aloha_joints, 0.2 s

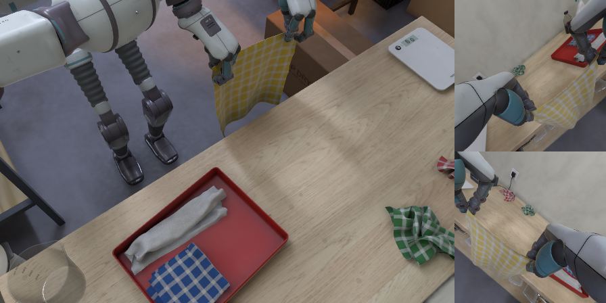R joints 134 20 -97 129 64 -86 103, 529 129 1057, 0 0 -100, 98 18 0, 0, tips 18 51 153, 30 61 154, 5 64 155. L joints 144 91 -108 139 72 -67 42, 534 348 1060, 0 0 -100, -99 16 0, 0, tips 15 -50 153, 30 -59 154, 5 -65 154. Torso joints 430. Base. Camera 1067 -233 1790, -41 29 -87, 58 81 0
[2.520, 1.587, -1.887, 2.418, 1.255, -1.170, 0.739, 0.00, 0.015, -0.050, 0.153, 0.030, -0.059, 0.154, 0.005, -0.065, 0.154, 2.339, 0.342, -1.695, 2.258, 1.124, -1.497, 1.790, 0.00, 0.018, 0.051, 0.153, 0.030, 0.061, 0.154, 0.005, 0.064, 0.155, 0.430, 0.000, 0.000, 0.000]

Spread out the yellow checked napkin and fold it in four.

[2.466, 1.598, -1.942, 2.428, 1.160, -1.104, 0.766, 0.00, 0.025, -0.086, 0.137, 0.029, -0.038, 0.143, 0.007, -0.052, 0.148, 2.290, 0.331, -1.747, 2.266, 1.043, -1.487, 1.826, 0.00, 0.026, 0.085, 0.137, 0.028, 0.038, 0.143, 0.007, 0.052, 0.148, 0.430, 0.000, 0.000, 0.000]
